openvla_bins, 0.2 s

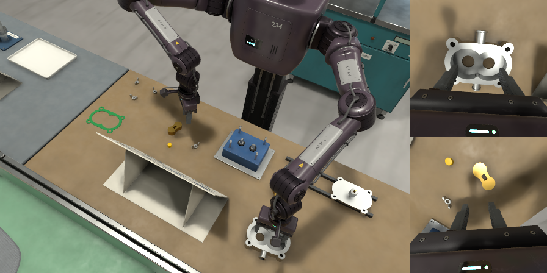R -72 -80 1326, -5 62 78, -28 -76 58, 38. L 211 314 1078, -5 62 78, -93 -32 19, 78. Base. Camera 1088, 5 -62 -78

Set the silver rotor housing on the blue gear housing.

128 128 128 128 128 128 88 127 137 139 128 128 128 181 128 128 128
